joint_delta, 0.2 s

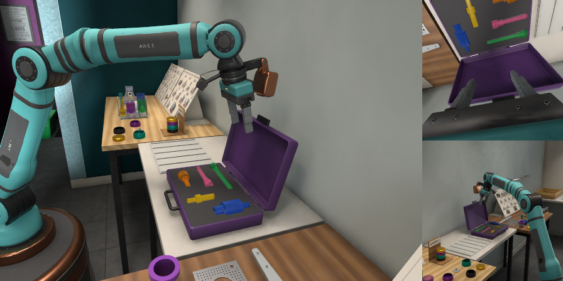R joints 56 24 61 8 83 -32, 576 -710 241, 23 -10 -97, 40 91 0, 76. Camera 43 -1137 452, 65 67 -37, 72 -69 4

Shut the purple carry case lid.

R483538406519516518500
